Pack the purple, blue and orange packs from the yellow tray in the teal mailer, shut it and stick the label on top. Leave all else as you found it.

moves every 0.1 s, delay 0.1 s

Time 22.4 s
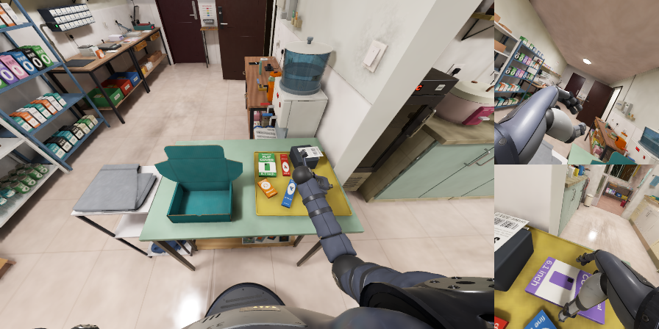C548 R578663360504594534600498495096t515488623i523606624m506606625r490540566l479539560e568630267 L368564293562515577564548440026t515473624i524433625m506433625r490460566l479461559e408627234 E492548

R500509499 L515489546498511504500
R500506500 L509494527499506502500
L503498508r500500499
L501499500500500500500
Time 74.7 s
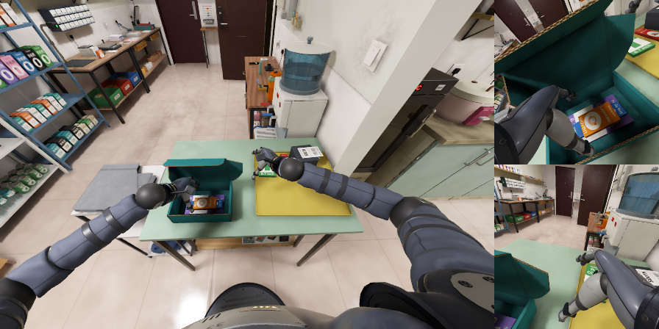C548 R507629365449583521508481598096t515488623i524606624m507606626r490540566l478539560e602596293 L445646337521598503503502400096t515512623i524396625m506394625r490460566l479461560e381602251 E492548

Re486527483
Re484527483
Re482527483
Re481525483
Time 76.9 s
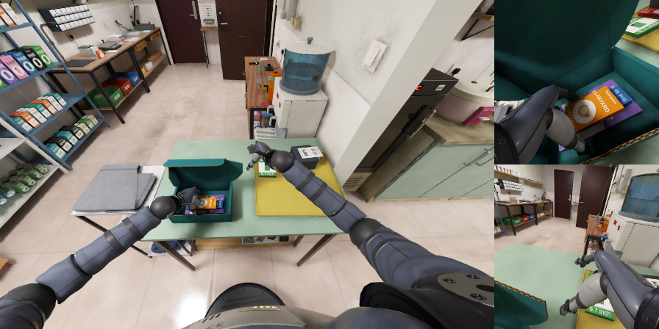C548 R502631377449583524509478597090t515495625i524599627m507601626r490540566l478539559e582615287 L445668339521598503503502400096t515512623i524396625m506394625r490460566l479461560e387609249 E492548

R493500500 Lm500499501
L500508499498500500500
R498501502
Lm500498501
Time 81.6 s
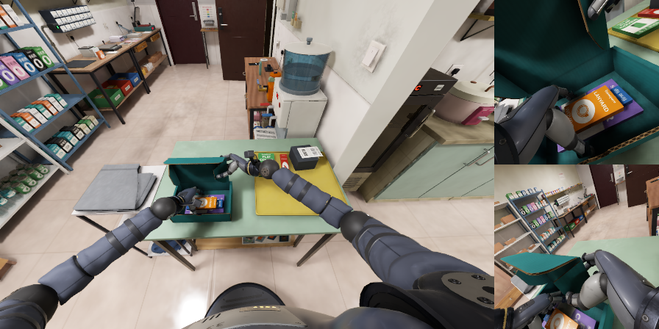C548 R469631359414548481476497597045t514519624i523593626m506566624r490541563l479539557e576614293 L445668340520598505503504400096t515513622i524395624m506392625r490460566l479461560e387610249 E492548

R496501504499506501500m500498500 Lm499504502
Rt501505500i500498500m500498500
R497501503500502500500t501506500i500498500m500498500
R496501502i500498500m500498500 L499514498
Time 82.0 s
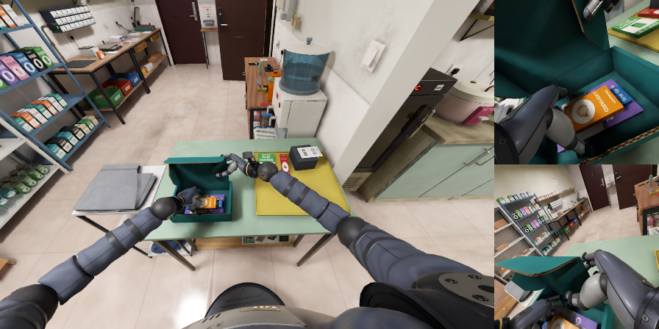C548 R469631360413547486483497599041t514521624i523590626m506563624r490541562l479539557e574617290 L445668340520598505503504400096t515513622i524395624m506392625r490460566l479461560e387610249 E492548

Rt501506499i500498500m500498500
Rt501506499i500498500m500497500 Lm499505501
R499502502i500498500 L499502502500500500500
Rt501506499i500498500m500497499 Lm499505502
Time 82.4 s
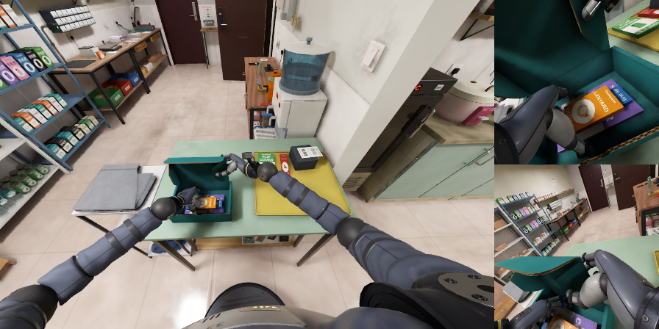C548 R469631360413547487484497599035t515524624i523587626m506561625r490541562l479539557e574617289 L445668340520598505503505400096t515512622i524395624m506394625r490460566l479461560e387610249 E492548

Rt500507499i500497500m500496499
Rt500508499i500497500 Lm500500501
R499501500t500508499i500496500m500495499r500500499 Lm500499500
Rt500509498i500496500m500493498l500501499
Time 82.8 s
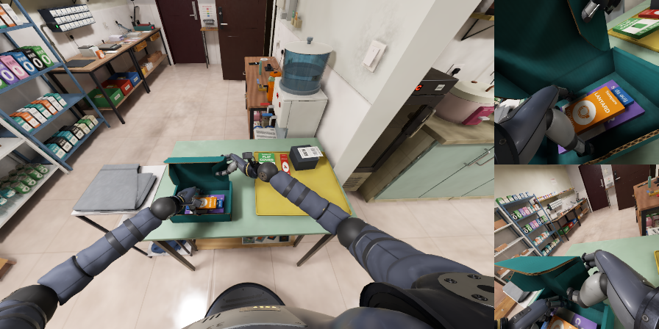C548 R469631360413547487484497599029t515528624i523584626m506560625r490541562l479539557e574617289 L445668340520598506503505400096t515510623i524395624m506396627r490460566l479461560e388610249 E492548

R499501501t500509498i500495500m499491497 Lm500499499
R499500500t500510497i500495499m499491497r500500498l500501498 L500508498498500500500m500498499
R498500500t501511497i500495499m499491497 L500515496497500499500
R498500500t501511497i500495499m500491497r500501497l500501498 L500518495497500499500
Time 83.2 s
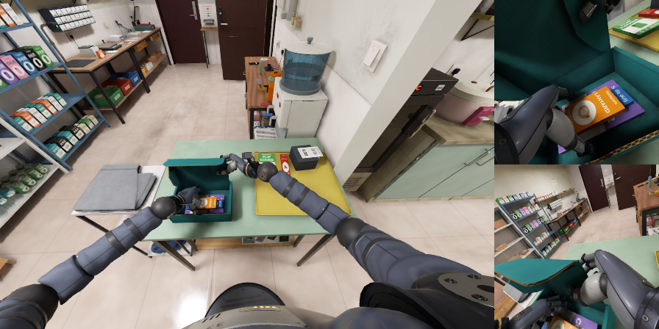C548 R468631360413548487484497599018t515534622i523578625m506555624r490541561l479540555e574617289 L445668340521598505503504400096t515510623i524395624m506396625r490460566l479461560e388610249 E492548

Rt501510498i500496500m500491497l500501498 L500518495497500500500m500498500
Rt502511497i500496500m500490496r500501498l500501498 Lt500499500m500498500
Rt502513496i500496499m499488495 Lm500498501
Rt502516495i500495499m499487494
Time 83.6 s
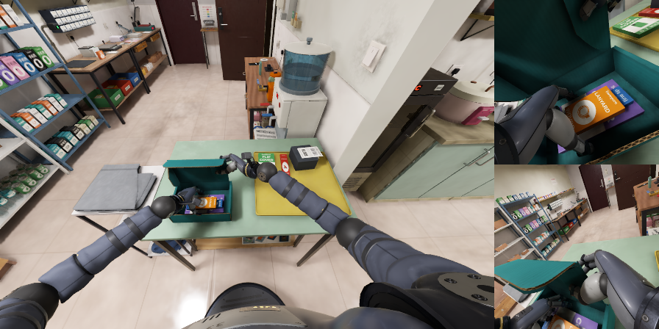C548 R468631360413548487484497599013t515535623i523573625m507554625r490542558l478541552e573618289 L444668340521598504503503400096t515509623i524395624m506394624r490460566l479461560e387610250 E492548

Rt502517494m498486494 Lm500498502
Rt502518494i500497500m498485493l501499501
Rt502519493i499497500m498483492r499500501 Lt501499500m500497502
Rt504520492i499497499 Lt501499501
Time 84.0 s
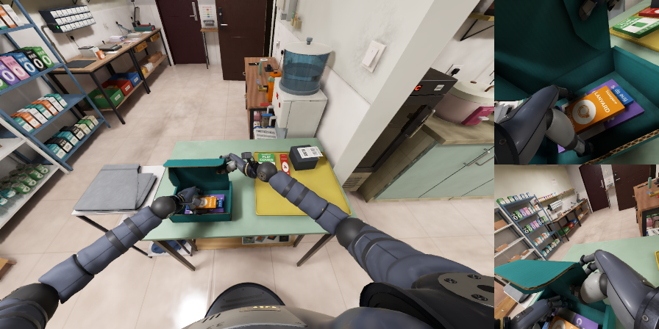C548 R468630360413547487484496599010t513536623i523568624m501554625r490542558l479541553e574618290 L444668340521598504504503400096t515509623i524395624m507394625r490460566l479461560e388610250 E492548

Rt505521492i500497499m502482490
Rt503522491
hold
Rt502524490i500498500m497481489r500500499l500500499 Lt501499500
Rt503525490m497480489 Lm500496501
Rt503526489i499498500m497479488
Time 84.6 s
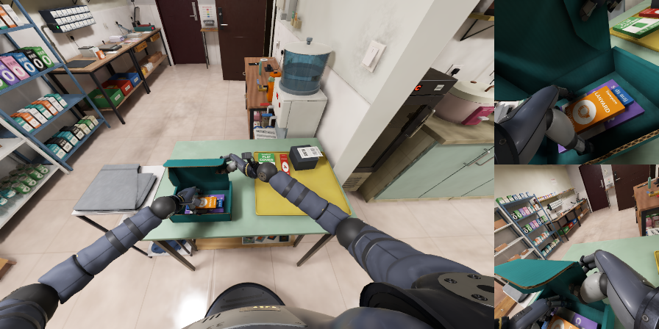C548 R468631360413548487484497599007t515536623i523564623m507554626r490542558l478541553e574618289 L444668340521598505504504400096t515509623i524395624m507395625r490460566l479461560e387610250 E492548

Lm500495501
Rt503527487i500498499m497477486r500501499l500501500
hold
Rt504528486i500498499m497476485l500501499 Lt501499501m499495500
hold
Rt504530485i500498499m497475484r500500499 Lm499494500
Rt503523490i500499500m498480489 L501516496t500491502i500507501m500501500
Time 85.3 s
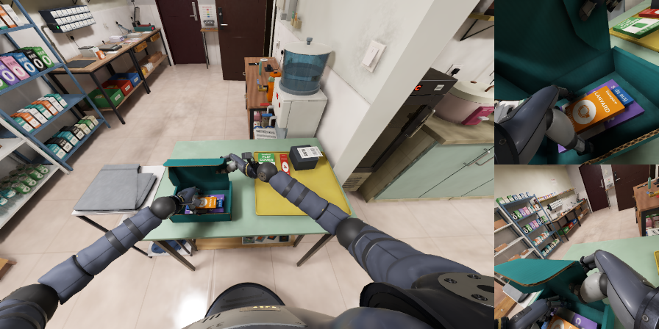C548 R468631360413548488484496599005t515537623i522560622m507555626r490543557l478542551e574618289 L444668340521598505504504400096t515508624i524395624m506395626r490460566l479461560e387610250 E492548

R498501500t501508497m499493497 L504504496t500484502i500516502m500510500
R499501498t500499500i500502501m501500500r500500501 L507490497t500486501i500515501m500511500
R500501497t500498500i500503501m501502500 L509476499t500499500i500499500m500513500
R502501496t500497500i500505501m501503500 L508465500t501500500i500502501m500499500
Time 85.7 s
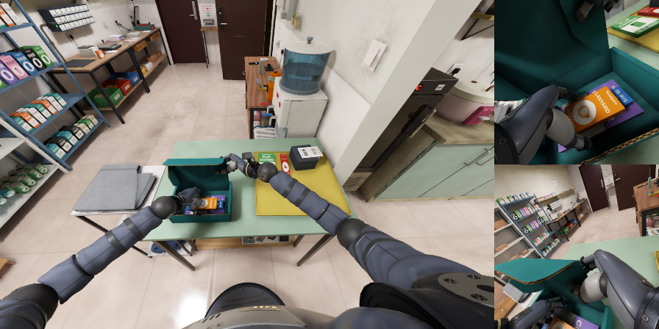C548 R469630359413547487484497599007t515536623i522560622m506555626r490543556l478542551e574618288 L446666338521598502503501400087t514503624i524402625m506401625r490460566l479461560e388610249 E492548

R505501495t500497499i500505500m500504499 L508463499t501482502i499509502m500504501r500500499l500500498
R509501495t500486500i501516502m500517498r500498503l501498504 L507466498t502465500i499518501m500513500r500500497l500500497
R515501497t499476500i501525503m500526497r500498504l500499503 L506475490499501500500t502458495i499522500m500521498l501500497e493491502
R520500498t500468499i501525502m499530497r500499503l500499504 L504483480499502500500t502467492i499519498m500520497r500500497l501500497e489491494
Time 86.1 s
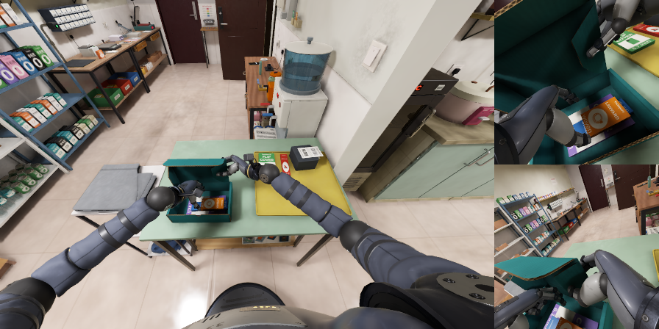C548 R471631357413547487484497599023t516528623i523569623m507565626r490542558l478541552e577618287 L450651338521598502503502400063t515487626i523412627m506407626r490460565l479461558e386607252 E492548

R521500497t500476499i500516501m499516500r500500502l500500503 L501482469499502499500t499514500i501495499m500501500r500500503l500500502e484489485
R515500497t500493500i500505500m499504501r500500502 L499484472499502499500t498522503i501496499m500499501
R506499498t500504501i500499500m500497501r500500502 L499493486t498522503i501496500r500500502
Rt500507501i500495499r500500502l501500502 Lt499509501i501500500m500500501r499499501l500500501
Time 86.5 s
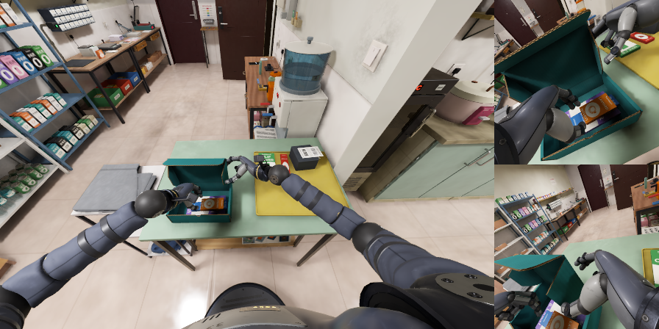C548 R478631356413548487484497599078t515499623i523594626m506591625r490541562l478540557e584616285 L450643327522598501501501400043t516477624i523420625m506419625r491460565l479461558e380603247 E492548

Ri500495499r500500502 Lt500504500i500499500
Rr500500502
Rr500500502l500499501
R501499499 L499499499
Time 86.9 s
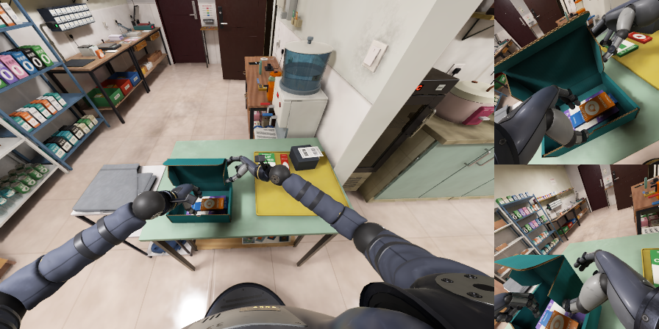C548 R479631356413547487484497599068t515505624i523588625m506588625r490541565l479540559e584616284 L450643327522598500500500400052t515486624i524420625m506419626r490460566l479461559e380602247 E492548

R506500498500501497500r500499501 L490495496500501500500
R511502498500502493500 L481490492499502500500
R514502497500503492500 L476487489499503499500
R514502495499503492500 L474486488499504499500
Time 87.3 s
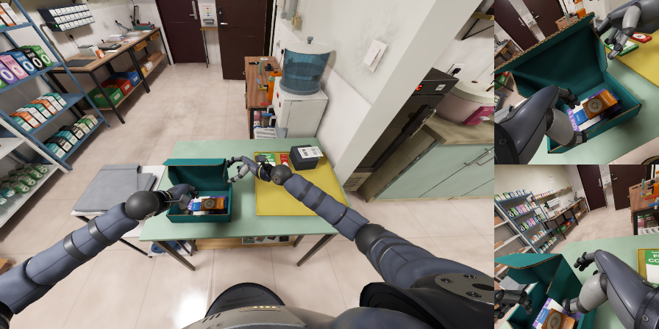C548 R481631356415552488485498599067t515506624i523588625m506588625r490540566l478539559e585616283 L446641325522598499499499400052t515486624i524420625m506419626r490460566l479461559e377599244 E492548

R513504492499503488500 L465487490498504499500
R511506490500504484500 L455487492497505499500
R506508485500505482500 L450487494497505499500
R501509481499506482500 L451486495498505498500
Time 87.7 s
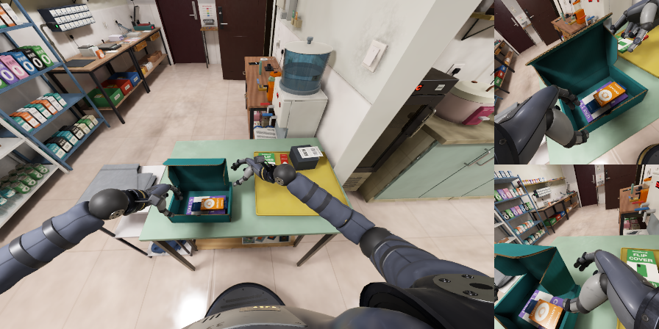C548 R487633353425566492490501600067t515506624i523588625m506588625r490540566l478539559e587617281 L431635320523597495492497400052t515486624i524420625m506419626r490460566l479461559e367584236 E492548

R499509479499506482500 L457480505498505498500
R498509479500505481500 L466474517497505499500
R496511480500505481500 L483470530497505499500
R494512481499505483500 L497469539498504499500
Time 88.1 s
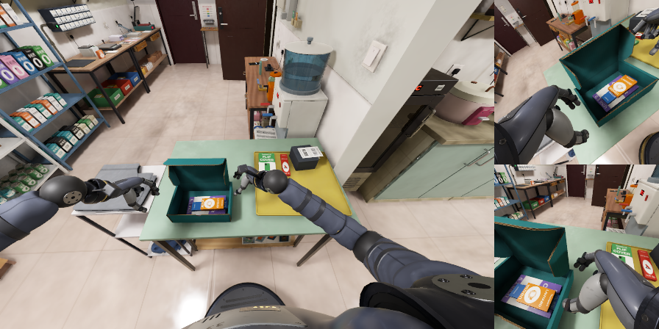C548 R489638345446584498500503600067t515506624i523588625m506588625r490540566l478539559e582620281 L412626323524596490485494401052t515486624i524420625m506419626r490460566l479461559e363571232 E492548

R489516486499504488500 L502469542499503499500
R484518493500502493500 L503468542499502500500
R488513497e488502502 L505468541499502500500
R496505499 L508470540499502500500
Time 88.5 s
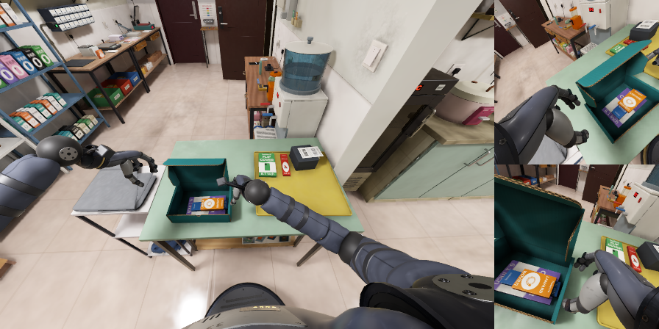C548 R485645338462593500507502600067t515506624i523588625m506588625r490540566l478539559e573623281 L412613340525596486480491402052t515486624i524420625m506419626r490460566l479461559e368579249 E492548

L521477533499502500500
L536485524
L546495513e516501526
L550501505
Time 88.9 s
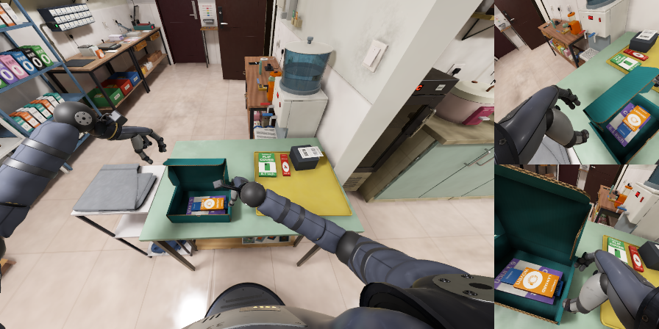C548 R484646338463593500507502600067t515506624i523588625m506588625r490540566l478539559e572623281 L421602354525595484477490403052t515486624i524420625m506419626r490460566l479461559e376579267 E492548

L551505501
L551505501
R500500500 L544504501
L533503501
